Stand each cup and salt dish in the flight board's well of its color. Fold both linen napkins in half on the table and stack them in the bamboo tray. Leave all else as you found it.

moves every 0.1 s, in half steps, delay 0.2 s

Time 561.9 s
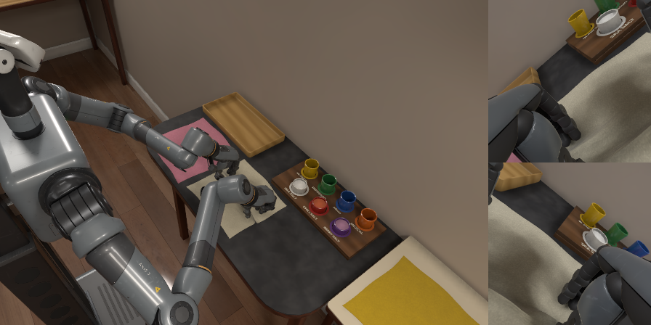C547 R525738417500600500583500556026t517508624i524549625m506551624r487540567e475699318 L500738455500600499417500445025t516490624i524449624m506448624r487459567e403708488

R504504501t501520498i500499499m500497498r500500497 L503502503t501486499i500502499m500502499r500500499
R504502501t501524497i500498499m500495497 L503500503t501480498i500505498m500505498r500500497
R504500501t501518498m500494498r500500497 L504498505t501479497i500504498m500507497
R503498501t500512499m500495499r500500497 L503496503t501485497i500503499m500507498r500500497
R500496500t500511498r500500497 Lt501488498r500500497
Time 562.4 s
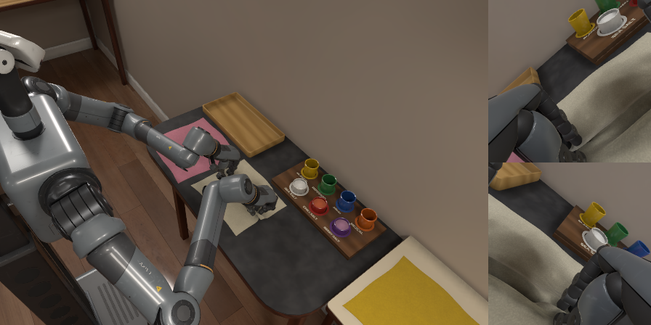C547 R526738418500600499583501556001t517525622i523540621m506545622r487540565e475699319 L500738455499600499417499445003t517475623i523457622m506454623r487459565e403708488

Rt500511498r500500497 L500496500t501489498r500500497
R502494499t501512498r500500497 L500494500t501489498r500500497
R503492501 L500490500r500500497
R501484502r500501497 L502484499t501489497e506490506
R501478502 L503480501r500499497
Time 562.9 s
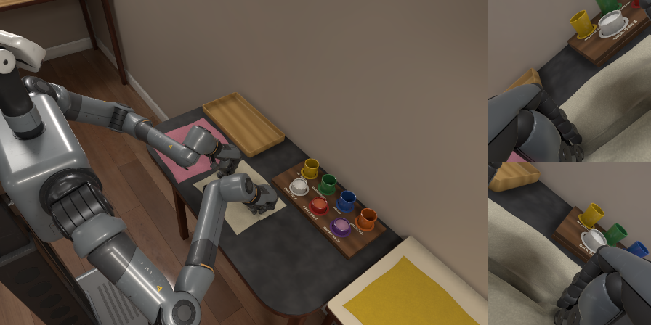C547 R526738418500600499583501556000t517527623i523542622m506543623r487541560e476698319 L501737455499600499417499444000t517471623i523455623m506457623r487459561e403707488

R503472503 L503474501
R501472504r500501499 L503472501
R501482502 L503480501r500499499
Rr500501499
hold
